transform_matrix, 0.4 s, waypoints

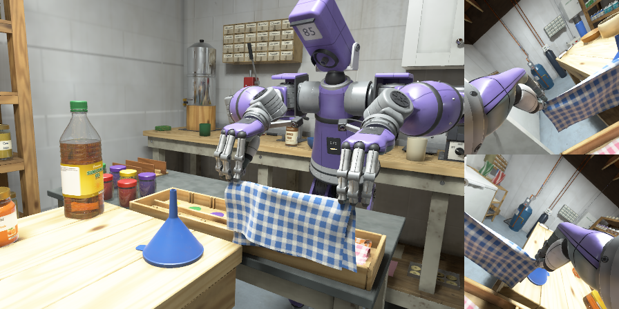R 756 16 171, 41 1 -91, 91 4 41, 0, tips 14 36 125, 21 47 124, 4 47 124, -13 47 121. L 753 237 171, 40 -1 -91, -91 2 -40, 0, tips 14 -43 124, 21 -57 126, 4 -56 125, -13 -50 122. Base. Camera 1295 364 333, -82 -54 -18, -55 83 3
right matrix: -0.044 0.911 0.411 0.756 0.999 0.042 0.013 0.016 -0.005 0.411 -0.912 0.171; gripper: 0.000; thumb: 0.014 0.036 0.125; index: 0.021 0.047 0.124; middle: 0.004 0.047 0.124; ring: -0.013 0.047 0.121
left matrix: -0.022 -0.914 0.404 0.753 -1.000 0.021 -0.007 0.237 -0.002 -0.404 -0.915 0.171; gripper: 0.000; thumb: 0.014 -0.043 0.124; index: 0.021 -0.057 0.126; middle: 0.004 -0.056 0.125; ring: -0.013 -0.050 0.122
base: 0.000 0.000 0.000

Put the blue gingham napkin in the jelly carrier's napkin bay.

right matrix: -0.044 0.910 0.411 0.751 0.999 0.042 0.014 0.013 -0.005 0.412 -0.911 0.138; thumb: 0.017 0.055 0.118; index: 0.020 0.040 0.121; middle: 0.005 0.046 0.123
left matrix: -0.021 -0.914 0.405 0.749 -1.000 0.021 -0.006 0.235 -0.003 -0.405 -0.914 0.138; thumb: 0.017 -0.058 0.118; index: 0.020 -0.044 0.122; middle: 0.004 -0.053 0.123
